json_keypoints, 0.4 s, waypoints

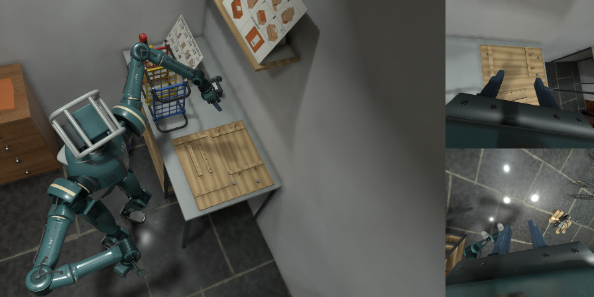R 368 -345 323, 3 -27 -96, -16 -95 26, 36. L 362 592 405, 62 11 -78, 45 -86 24, 64. Base. Camera 643 -493 1854, -9 50 -86, 91 40 14
{"right": {"points": [364.3, -313.4, 439.0, 372.0, -318.4, 316.1, 363.3, -372.1, 330.6]}, "left": {"points": [287.4, 579.6, 498.1, 380.6, 556.4, 414.8, 342.6, 628.4, 394.5]}, "base": [0.0, 0.0, 0.000]}

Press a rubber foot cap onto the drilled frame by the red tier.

{"right": {"points": [364.0, -313.0, 439.3, 371.8, -318.0, 316.4, 363.0, -371.7, 330.9]}, "left": {"points": [288.6, 583.6, 470.9, 380.9, 565.3, 391.4, 358.8, 613.7, 374.3]}, "base": [0.3, -0.3, 0.000]}
